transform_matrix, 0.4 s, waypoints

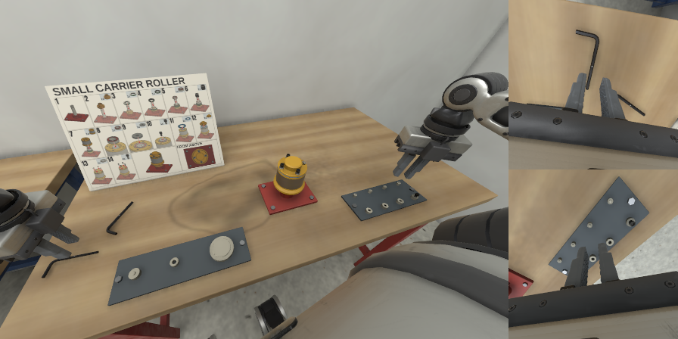R 219 -541 96, 0 0 -100, -72 -69 0, 17. L 425 259 48, 0 0 -100, 97 -26 0, 22. Base. Camera 113 -37 421, 64 -32 -70, -45 -89 0
right matrix: 0.692 -0.722 -0.005 0.219 -0.722 -0.692 0.003 -0.541 -0.005 0.001 -1.000 0.096; gripper: 0.017
left matrix: 0.262 0.965 0.000 0.425 0.965 -0.262 0.002 0.259 0.002 0.000 -1.000 0.048; gripper: 0.022
base: 0.000 0.000 0.000

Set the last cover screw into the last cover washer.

right matrix: 0.558 -0.830 -0.008 0.171 -0.830 -0.558 0.000 -0.601 -0.004 0.006 -1.000 0.064; gripper: 0.020
left matrix: 0.262 0.965 0.001 0.425 0.965 -0.262 0.003 0.259 0.003 0.000 -1.000 0.048
